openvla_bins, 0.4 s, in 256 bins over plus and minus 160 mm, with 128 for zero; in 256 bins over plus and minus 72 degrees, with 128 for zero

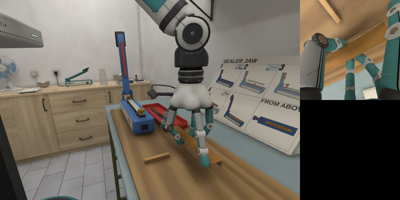R 104 100 391, 4 97 26, 94 -13 33, 28, tips 0 -28 146, 94 -31 143, 10 15 146, -11 15 146, -100 -33 140. Camera 266, -4 -97 -25

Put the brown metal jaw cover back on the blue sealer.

120 85 126 128 128 128 20 128 128 128 128 128 128 129 128 128 128 127 128 129 128 129
